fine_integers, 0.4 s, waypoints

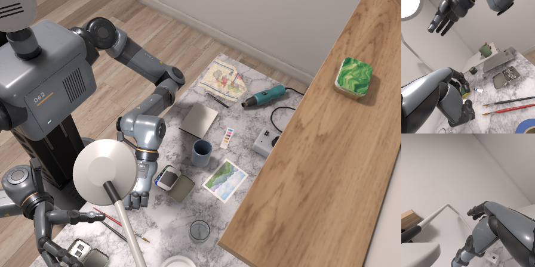R 525 -289 379, 93 36 -9, 37 -88 29, 96, tips 17 -13 122, 29 106 124, 6 107 125, -18 107 121. L 489 -118 163, 16 -29 -94, -36 87 -33, 7, tips 17 -30 108, 25 -62 108, 6 -44 75, -13 -40 67. Camera 752 -339 1062, -22 50 -84, 84 53 9
52538,-28904,37927,-21548,-7483,-20806,9600,1682,-1267,12194,2905,10594,12350,560,10698,12462,-1797,10677,12109,48901,-11814,16287,-6006,29394,-4879,658,1733,-3015,10765,2537,-6240,10840,560,-4406,7527,-1312,-4047,6711

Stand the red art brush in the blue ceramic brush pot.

52519,-28873,37942,-21536,-7488,-20802,9600,1682,-1267,12195,2905,10594,12350,560,10697,12462,-1797,10676,12109,44583,-15917,7156,-1029,28460,-2612,671,1724,-3008,10765,2538,-6273,10820,560,-4409,7551,-1314,-4055,6712
